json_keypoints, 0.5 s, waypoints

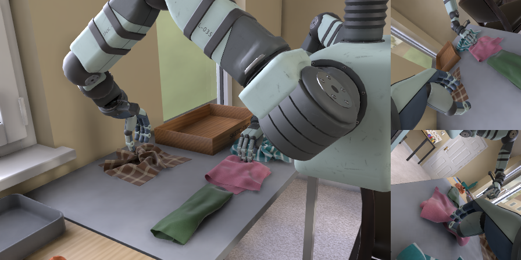R 380 -235 770, 1 40 -92, 0 92 40, 0, tips 14 37 103, 18 49 105, 4 48 104, -10 46 102. L 512 90 911, 1 -6 -100, -17 98 -6, 40, tips 13 -13 104, 18 -66 105, 3 -66 105, -10 -66 102. Base. Camera -79 681 1223, 55 -77 -33, -82 -57 -4
{"right": {"points": [378.1, -283.3, 879.6, 379.6, -244.5, 765.6, 379.6, -226.1, 773.6], "thumb": [13.5, 36.5, 102.5], "index": [17.9, 49.2, 105.3], "middle": [3.8, 48.1, 104.5], "ring": [-10.3, 45.6, 102.4]}, "left": {"points": [511.8, 96.5, 1030.5, 507.4, 119.3, 909.0, 517.6, 60.1, 912.4], "thumb": [12.6, -12.9, 104.4], "index": [17.7, -65.9, 105.3], "middle": [3.3, -65.5, 105.4], "ring": [-10.4, -66.4, 102.3]}, "base": [0.0, 0.0, 0.000]}

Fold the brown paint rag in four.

{"right": {"points": [378.4, -283.5, 879.8, 379.7, -251.9, 762.7, 379.7, -219.9, 776.5], "thumb": [12.0, 24.8, 104.7], "index": [17.6, 54.0, 105.1], "middle": [3.8, 53.6, 105.4], "ring": [-10.4, 54.0, 102.4]}, "left": {"points": [511.8, 96.7, 1030.5, 507.4, 119.2, 909.0, 517.5, 60.1, 912.5], "thumb": [12.7, -12.7, 104.4], "index": [17.7, -66.2, 105.3], "middle": [3.3, -65.9, 105.4], "ring": [-10.5, -66.2, 102.2]}}
